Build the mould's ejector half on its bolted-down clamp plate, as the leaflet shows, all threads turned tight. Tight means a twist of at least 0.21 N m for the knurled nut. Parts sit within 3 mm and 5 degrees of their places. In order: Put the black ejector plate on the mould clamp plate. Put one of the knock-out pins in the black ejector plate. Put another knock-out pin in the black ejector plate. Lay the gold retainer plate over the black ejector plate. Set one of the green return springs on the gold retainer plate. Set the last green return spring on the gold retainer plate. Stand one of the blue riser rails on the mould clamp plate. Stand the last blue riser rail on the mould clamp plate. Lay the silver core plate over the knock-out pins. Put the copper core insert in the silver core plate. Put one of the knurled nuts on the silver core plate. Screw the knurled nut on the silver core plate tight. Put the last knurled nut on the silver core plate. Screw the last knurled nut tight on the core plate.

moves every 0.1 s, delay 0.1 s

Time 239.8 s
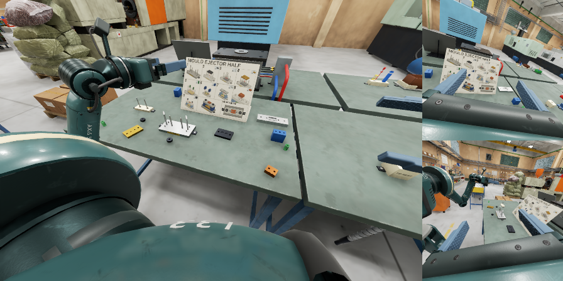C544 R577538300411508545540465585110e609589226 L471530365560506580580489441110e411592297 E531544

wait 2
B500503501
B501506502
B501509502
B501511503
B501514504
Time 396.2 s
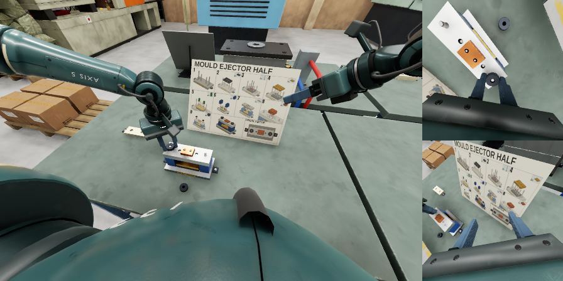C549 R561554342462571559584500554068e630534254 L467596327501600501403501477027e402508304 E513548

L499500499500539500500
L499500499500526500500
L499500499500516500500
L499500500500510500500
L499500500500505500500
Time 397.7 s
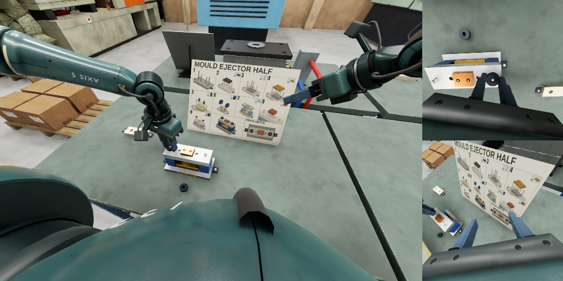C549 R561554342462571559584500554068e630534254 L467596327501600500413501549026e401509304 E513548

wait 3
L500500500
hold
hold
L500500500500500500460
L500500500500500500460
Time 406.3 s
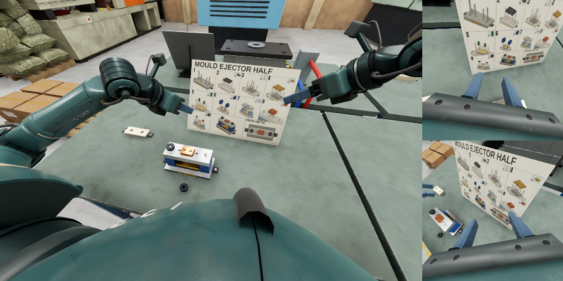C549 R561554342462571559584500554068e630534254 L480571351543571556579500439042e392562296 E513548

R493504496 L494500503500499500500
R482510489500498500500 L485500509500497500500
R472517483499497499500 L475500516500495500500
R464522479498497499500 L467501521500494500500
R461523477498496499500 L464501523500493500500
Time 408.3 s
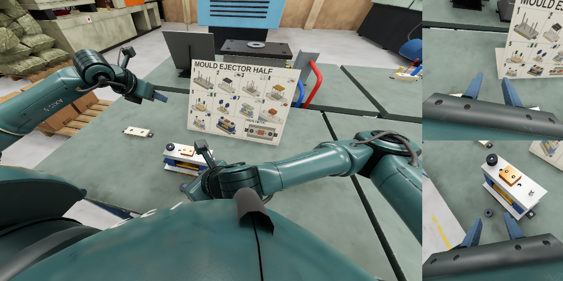C549 R486600297455579542568500573048e583560293 L454571367533571563589500454042e382555286 E513548

R491513499e493507501
R497505500
R500501500
hold
hold
R499501501
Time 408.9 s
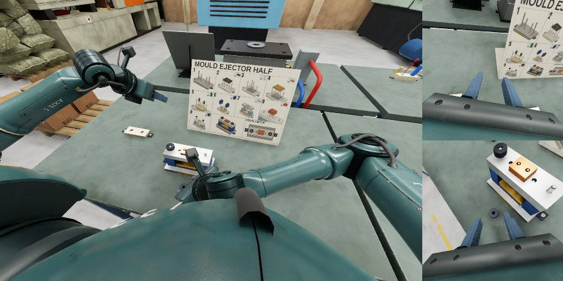C549 R483604297455579541568500574048e581562293 L454571367533571563589500453042e382555286 E513548

R495509505
R491517509
R490520510
R491520508500499501490
R494517506
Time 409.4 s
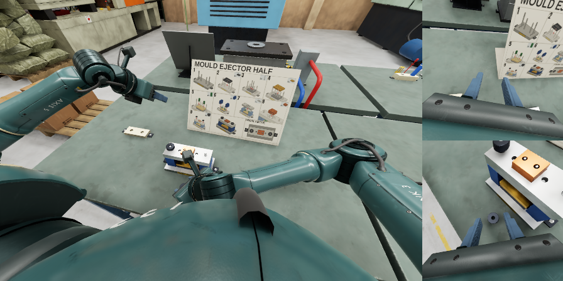C549 R479612301454579541567500574047e578566293 L454571367533571563589500454042e382555286 E513548

R496514504500500500500
R498508502
hold
R500500500
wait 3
R500500500500500500462
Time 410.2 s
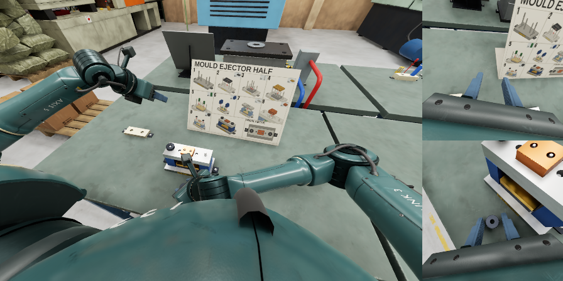C549 R478616302454579541567500574038e577568292 L454571367533571563589500454042e382555286 E513548

hold
hold
hold
hold
hold
R501493500
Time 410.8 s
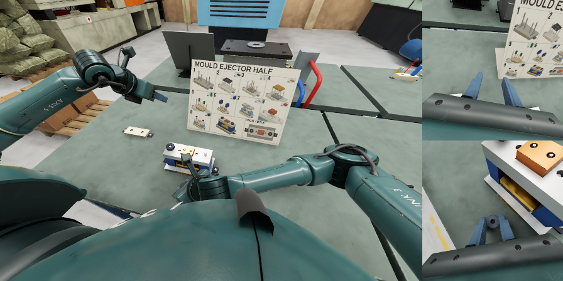C549 R478616302454579541567500574026e577568292 L454571367533571563589500454042e382555286 E513548

R501481501500499500500e502486506
R504469505501494500500e508473508
R508459509501488499500
R511455512500485499500
R513454514500483500500
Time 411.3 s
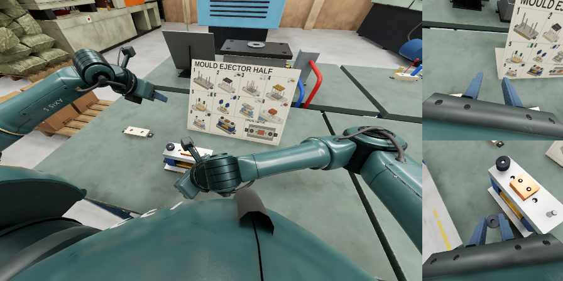C549 R481598306450580534555499583026e584553295 L454571367533571563589500453042e382555286 E513548

R517462518501482500500
R524474525501483500500
R527487528501484500500
R527497528501486500500
R519504521501490500500
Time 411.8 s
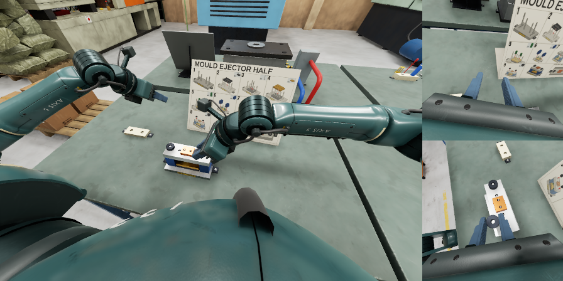C549 R494586319442579518527498596026e599542289 L454571367533571563589500453042e382555286 E513548

R509509509
R502509501
hold
hold
hold
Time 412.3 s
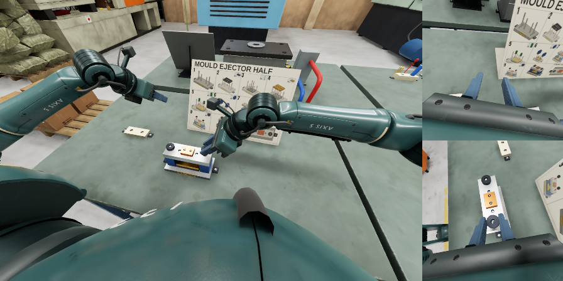C549 R496589321441579516524498597026e600544288 L454571367533571563589500454042e382555286 E513548

R500500500
R500500500500499500500
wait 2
R500503501
R500507501
R500508501
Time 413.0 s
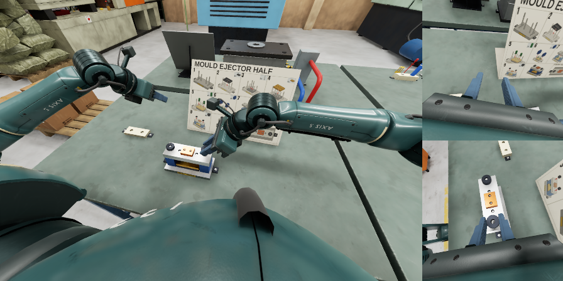C549 R496590321441579516523498597026e600545288 L454571367533571563589500454042e382555286 E513548

R500507501
R500506500
R500506500
R500504500
hold
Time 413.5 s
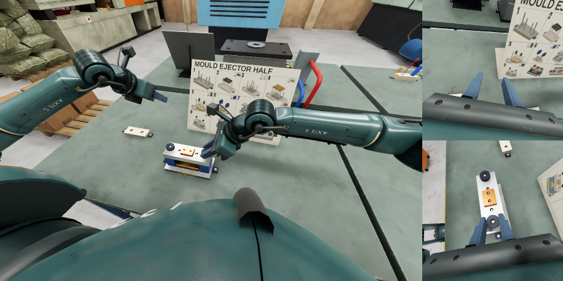C549 R496593321441579516523498597026e600547288 L454571367533571563589500454042e382555286 E513548

hold
hold
hold
R501502500500500500518
hold
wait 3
